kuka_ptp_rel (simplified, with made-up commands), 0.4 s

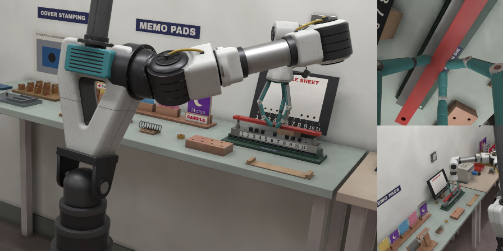R joints 128 52 -118 89 -75 82 31, 611 -274 90, 6 0 -100, -100 -3 -6, 21, tips 0 -22 199, 10 10 197, -9 10 197. Torso joints 214. Base. Camera -949 -852 530, 83 48 -27, 52 -85 7

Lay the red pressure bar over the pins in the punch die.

PTP_REL {A1 -1.30, A2 0.19, A3 -0.23, A4 0.49, A5 -0.84, A6 -1.38, A7 0.37}
GRIP(5.7)
